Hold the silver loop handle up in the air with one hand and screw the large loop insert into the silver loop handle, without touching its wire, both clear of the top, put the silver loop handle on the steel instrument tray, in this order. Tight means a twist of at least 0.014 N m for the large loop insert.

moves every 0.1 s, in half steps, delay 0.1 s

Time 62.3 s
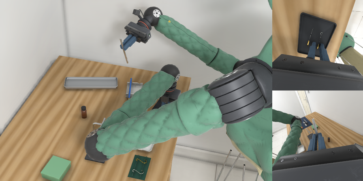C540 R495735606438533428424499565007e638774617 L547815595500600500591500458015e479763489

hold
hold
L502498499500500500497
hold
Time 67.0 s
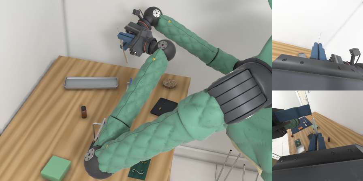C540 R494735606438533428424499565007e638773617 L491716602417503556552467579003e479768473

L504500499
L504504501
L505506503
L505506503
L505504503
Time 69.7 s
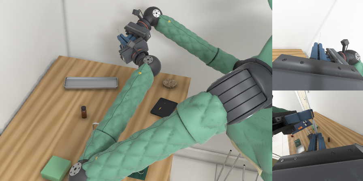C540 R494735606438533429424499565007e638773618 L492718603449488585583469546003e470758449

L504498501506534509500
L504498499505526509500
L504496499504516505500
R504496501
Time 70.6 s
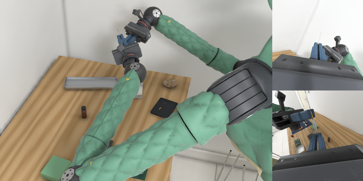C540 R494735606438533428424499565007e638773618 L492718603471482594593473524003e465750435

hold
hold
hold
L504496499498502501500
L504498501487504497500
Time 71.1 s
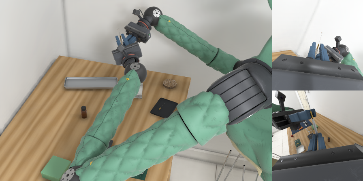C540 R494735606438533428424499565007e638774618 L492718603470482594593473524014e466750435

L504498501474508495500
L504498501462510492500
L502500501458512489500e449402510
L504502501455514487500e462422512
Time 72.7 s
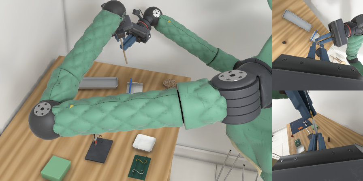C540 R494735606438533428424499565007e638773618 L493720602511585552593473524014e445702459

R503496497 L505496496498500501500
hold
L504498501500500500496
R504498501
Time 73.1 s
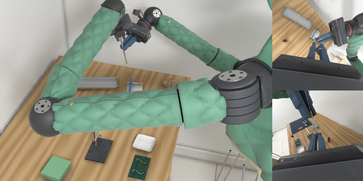C540 R494735606438533429424499565007e638773618 L493720602512586549593473524014e445702460

L502498499500500500496
L504496499500500500497
L504496499500500500497
L504496499500500500497
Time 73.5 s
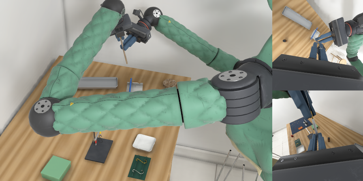C540 R495735606438533428424499565007e638774618 L493720602512586549593473524007e445702460

hold
hold
L502498501503508503500
L502498499506530509500
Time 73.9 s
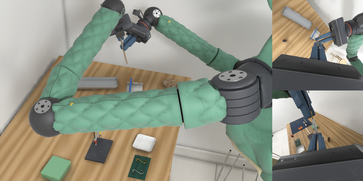C540 R494735606438533429424499565007e638773618 L493720602512586549593473524003e445702460

L502498499512556515500
L500496500516576521500
L500498500519586524500
L501498502519590526500
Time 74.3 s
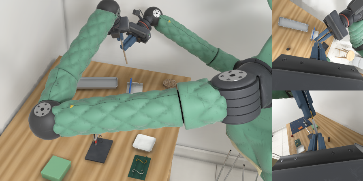C540 R495735606438533429424499565007e638773618 L493720602520584550598480496003e445703458

L501498502519590526500e502506522
L502496501519592526500
L502496501521594525500
L502496501521594525500
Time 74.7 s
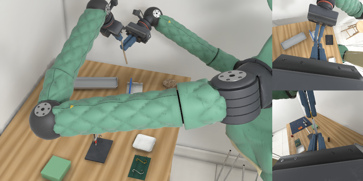C540 R494735606438533429424499565007e638774618 L492720602538583541570503429003e445704460

L503496503522598527500
L503496503522602529500e507502562
L505496503522606529500
L505496503525610531500
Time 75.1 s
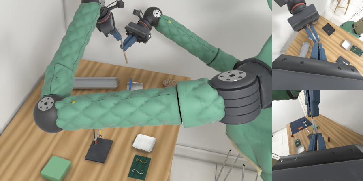C540 R495735606438533428424499565007e638774617 L491720603545586524506524403003e446705469

L507496502525610531500e510494568
L507496502522606529500
L506496500519594526500
L506496500515572519511e507490540
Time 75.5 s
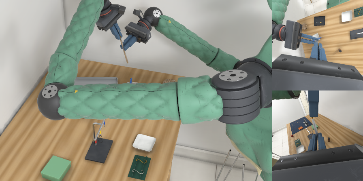C540 R495735606438532428424499565007e638774617 L492720604538592506432532434003e447703481

L506496498509540510500
L504496499504516505500
hold
R502496499
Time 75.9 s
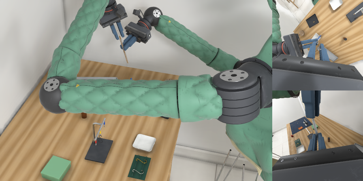C540 R495735606438533428424499565007e638774618 L492720604531595501412529463014e448701485

hold
hold
hold
L504496499494472493500
L504496499488442485500
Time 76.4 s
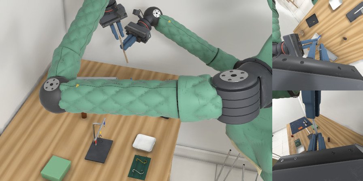C540 R494735606438533428424499565007e638773618 L492720604531595501412529462014e448701485

L501498498483414476500
L501500496480396472500e496516462
L500498494475386469500
L503496495475388469500
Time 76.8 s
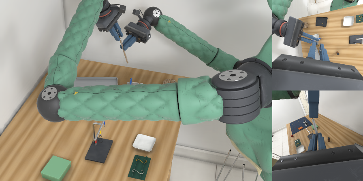C540 R494735606438533428424499565007e638773618 L492720603543590513460532414014e447704478

L503496497478392471500e497514451
L505498496478394471500
L505498496478396473500e497500457
L506498498478400473500
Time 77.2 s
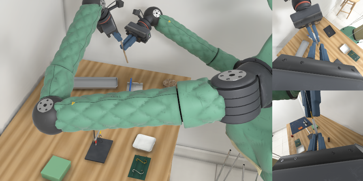C540 R494735606438533428424499565007e638773618 L492720603543584533538516409014e446705466

L504496499481404474500
L506498498481406474500
L505496496481408474500e498492492
L508496498481408474500
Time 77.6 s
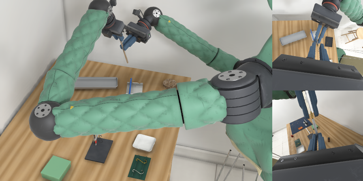C540 R494735606438533428424499565007e638773618 L492720602533583546584497446014e445704458

L506496500481410476500
L506496500481410476500
L506496500479406475500e504514536
L506496500479406475500
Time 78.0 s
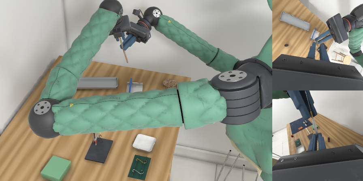C540 R494735606438533428424499565007e638773618 L493720602513586550595475518014e444702459

L509496502478402473500
L507496502478398473500
L504496501478398473500
L504496501478394473500
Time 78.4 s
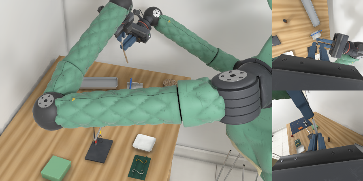C540 R494735606438533428424499565007e638773618 L493720603499592539553467578014e446704468

L505496503479400475500e512504567
L505496503482414478500
L504494501485438483496
L504496499494470491500
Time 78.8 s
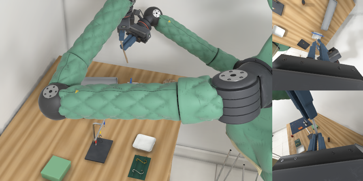C540 R494735606438533428424499565007e638773618 L493720603494597524493475597014e447704480

L502496499498490499496
L503496497501498502497
L504496499
L504496501500502500497
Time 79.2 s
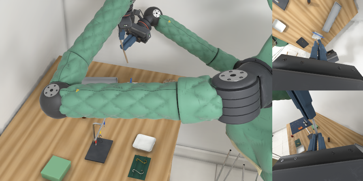C540 R494735606438533428424499565007e638773618 L493720603494598521479479595004e448705483

hold
hold
L504498499503512503500
L503498497509538510500
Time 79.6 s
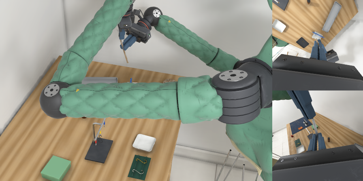C540 R494735606438533428424499565007e638773618 L493720603494598521480479596003e448705483

L503498497515566519505e494496469
L503498495519592524500
L503498495522602527500
L501500498522604529500
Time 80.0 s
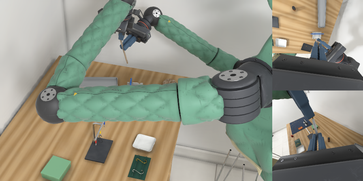C540 R494735606438533429424499565007e638773618 L493720603496594534534469589003e446703475

L501498498522600527500e495502450
L502498499520598528500
L500498500519594526500
L500498500519594526500
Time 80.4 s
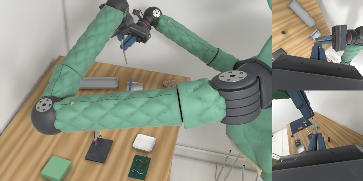C540 R494735606438533429424499565007e638773618 L493720602508588548588471539003e445704464

L500498500521592523500
L500498500521590523500
L500498500519592526500e501504504
L500498500520592528500
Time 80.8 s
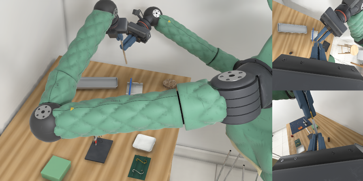C540 R494735606438533429424499565007e638773618 L492720602526583549595486472003e445705458

L502496501519592526500
L502498501521596525500
L502498501522598527500
L502496501522598527500
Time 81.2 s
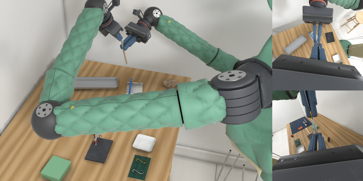C540 R494735606438533429424499565007e638773618 L492721603541583538557509418003e445706461

L503496503522604529500
L505496503522606529500
L507496502522608529500
L507496502525612531500
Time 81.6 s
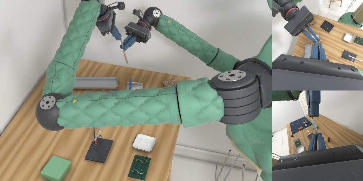C540 R495735606438533428424498565007e638774618 L491720603545587519483529406003e447707472

L507496502525612531500
L506496500522600527500
L506496500516580522511
L506496498510550514500
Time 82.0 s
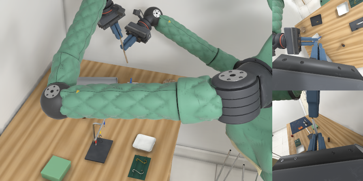C540 R495735606438533428424498565007e638774618 L492720604535594503420531449003e448706483

L506496498504520507500
hold
hold
L502496499500500500500
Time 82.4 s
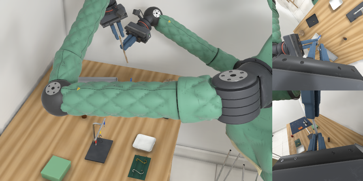C540 R494735606438533428424499565007e638773618 L492720604531595501412529463014e449705486

hold
hold
L501498498494474493500e499502498
L499500496490446486500
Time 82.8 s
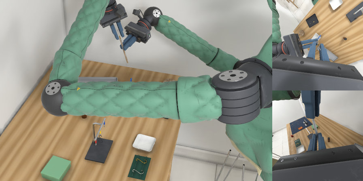C540 R494735606438533428424499565007e638773618 L492720604531595501412529462014e449705486

L496500495484420479500
L501498496481406474500
L503496495478396471500e497518459
L505498496478394471500
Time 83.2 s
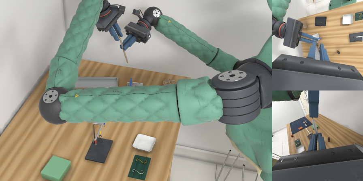C540 R494735606438533428424499565007e638774618 L491720603542590512454532417014e448707479

L505496496478392471500
L505498496478396471500
L505496496478398473500e497502457
L505498496478398473500
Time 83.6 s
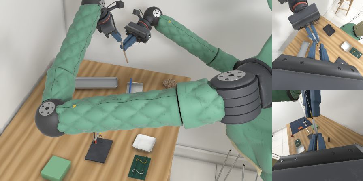C540 R494735606438533428424499565007e638774618 L492720602545585529521521405014e447709467

L508496498478402473500
L506498498481406474500
L506496500481408476500
L506496500481408474500e498490499
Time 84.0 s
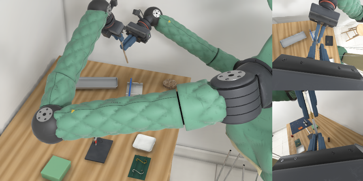C540 R494735606438533428424499565007e638773618 L492721602532583546585496448014e446708459

L506494500481410474500
L508496500479408475500e503510526
L508496500479406477500e506522538
L507496502481406476500
